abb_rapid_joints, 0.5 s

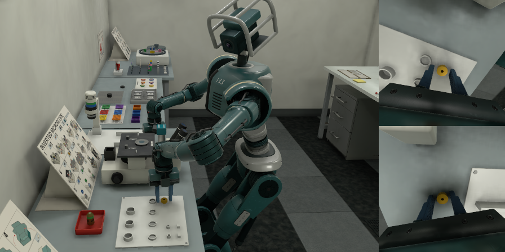R joints 32 51 -52 112 55 -91 -57, 382 -249 14, 1 0 -100, 96 27 1, 38. L joints 83 58 -115 121 70 -66 -14, 343 236 27, -1 0 -100, -99 -14 1, 38. Torso joints 379. Base. Camera 367 1456 847, -8 -92 -39, -100 8 3
T_ROB_R: MoveAbsJ [31.9,51.5,-51.6,112.3,55.3,-91.2,-57.1], vmax, fine, tool0;
T_ROB_R: g_MoveTo 37.9;
T_ROB_L: MoveAbsJ [82.6,57.9,-114.6,121.1,69.9,-66.4,-13.7], vmax, fine, tool0;
T_ROB_L: g_MoveTo 37.7;
Set_torso [379.2];
Set_base [0.0,0.0,0.0];

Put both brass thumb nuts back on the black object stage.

T_ROB_R: MoveAbsJ [31.9,51.5,-51.7,112.3,55.2,-91.1,-57.5], vmax, fine, tool0;
T_ROB_R: g_MoveTo 15.9;
T_ROB_L: MoveAbsJ [81.6,57.5,-114.8,120.3,69.0,-65.5,-13.6], vmax, fine, tool0;
T_ROB_L: g_MoveTo 15.7;
Set_base [0.1,0.0,0.0];
